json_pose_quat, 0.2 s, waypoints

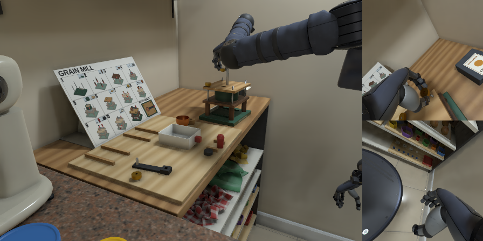R 96 -290 488, -37 0 -93, 93 0 -37, 60, tips 15 9 125, 21 84 126, 4 85 125, -12 85 122, -28 87 109. L 643 13 1111, -1 0 -100, -99 -17 1, 19, tips 15 -29 124, 24 -62 125, 7 -64 125, -11 -43 56, -22 -42 51. Camera -155 956 1308, 71 -61 -35, -65 -76 -1
{"right": {"position": [0.096, -0.290, 0.488], "rotation": [0.135, -0.695, -0.694, 0.133], "gripper": 0.060, "thumb": [0.015, 0.009, 0.125], "index": [0.021, 0.084, 0.126], "middle": [0.004, 0.085, 0.125], "ring": [-0.012, 0.085, 0.122], "little": [-0.028, 0.087, 0.109]}, "left": {"position": [0.643, 0.013, 1.111], "rotation": [0.001, 0.765, -0.644, -0.003], "gripper": 0.019, "thumb": [0.015, -0.029, 0.124], "index": [0.024, -0.062, 0.125], "middle": [0.007, -0.064, 0.125], "ring": [-0.011, -0.043, 0.056], "little": [-0.022, -0.042, 0.051]}}

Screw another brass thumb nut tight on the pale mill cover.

{"right": {"middle": [0.004, 0.084, 0.125], "little": [-0.027, 0.087, 0.109]}, "left": {"position": [0.643, 0.014, 1.100], "rotation": [-0.001, 0.765, -0.644, -0.003], "gripper": 0.004, "thumb": [0.016, -0.045, 0.119], "index": [0.023, -0.054, 0.122], "middle": [0.006, -0.055, 0.122], "little": [-0.021, -0.041, 0.051]}}
